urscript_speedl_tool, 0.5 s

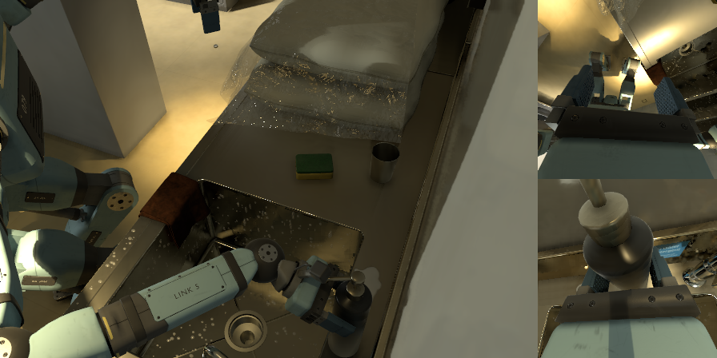R 112 723 336, 85 35 -39, -41 0 -91, 59. L -170 522 986, 0 100 0, 35 0 -94, 94. Camera 1144, -3 75 66, 100 4 0

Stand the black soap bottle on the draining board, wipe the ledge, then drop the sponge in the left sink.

speedl(in_tool([0.036, -0.005, -0.018, 0.00, 0.00, 0.00]), a=5) # right
rq_move(134) # right
speedl(in_tool([0.000, 0.000, 0.000, 0.00, 0.00, 0.00]), a=5) # left
rq_move(0) # left
